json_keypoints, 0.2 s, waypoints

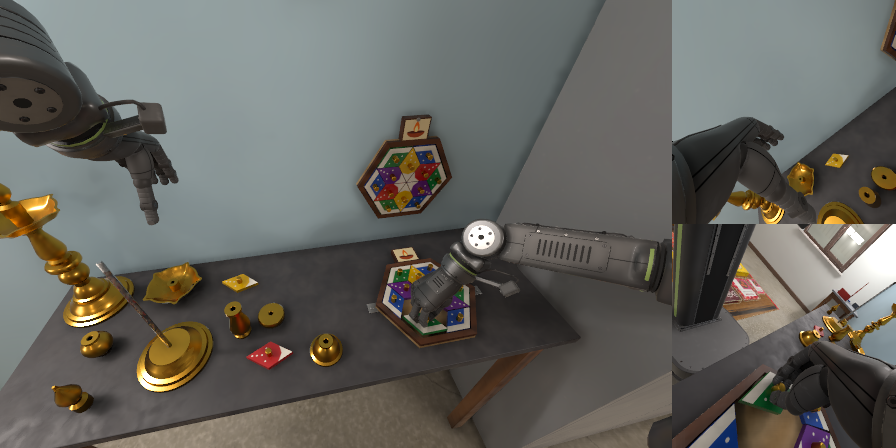R 389 -276 44, 0 -1 -100, -18 98 -1, 6, tips 13 30 104, 20 49 106, 6 49 105, -8 35 51, -18 34 47. L 503 139 342, 0 0 -100, -100 0 0, 81, tips 13 10 103, 18 -89 104, 3 -90 105, -11 -90 102, -24 -88 86. Base. Camera 141 -26 555, 74 -18 -65, -23 -97 0
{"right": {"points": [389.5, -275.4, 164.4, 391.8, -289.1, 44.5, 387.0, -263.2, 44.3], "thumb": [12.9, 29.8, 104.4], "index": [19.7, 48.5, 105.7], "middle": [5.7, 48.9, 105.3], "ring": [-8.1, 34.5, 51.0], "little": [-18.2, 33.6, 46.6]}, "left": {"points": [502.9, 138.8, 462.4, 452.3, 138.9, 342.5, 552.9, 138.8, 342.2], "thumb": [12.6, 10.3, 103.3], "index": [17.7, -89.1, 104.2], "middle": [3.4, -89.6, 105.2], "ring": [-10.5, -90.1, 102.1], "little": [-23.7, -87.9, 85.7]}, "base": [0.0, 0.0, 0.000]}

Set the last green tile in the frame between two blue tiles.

{"right": {"points": [389.6, -274.0, 154.2, 391.2, -284.6, 34.2, 387.7, -264.9, 34.1], "thumb": [12.9, 34.4, 102.7], "index": [19.1, 45.7, 104.9], "middle": [5.6, 47.8, 104.5], "ring": [-8.1, 33.6, 51.6], "little": [-18.0, 33.6, 46.6]}, "left": {"points": [503.2, 138.8, 462.4, 452.9, 138.9, 342.4, 553.5, 138.9, 342.4]}, "base": [0.1, 0.0, 0.000]}
